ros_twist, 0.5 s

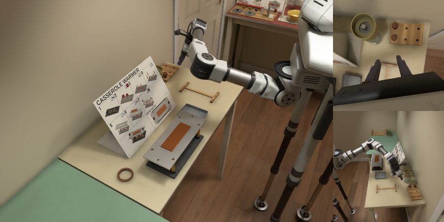R 751 -286 165, 40 2 -92, 6 -100 0, 44. Base. Camera 454 1061 1011, 20 -72 -66, -97 -26 -1

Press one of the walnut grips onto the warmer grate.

twist: {linear: {x: 0.170, y: -0.055, z: -0.122}, angular: {x: -0.01, y: -0.01, z: 0.02}}
gripper: {position: 0.044}
cmd_vel: {linear: {x: 0.000, y: 0.000}, angular: {z: 0.000}}
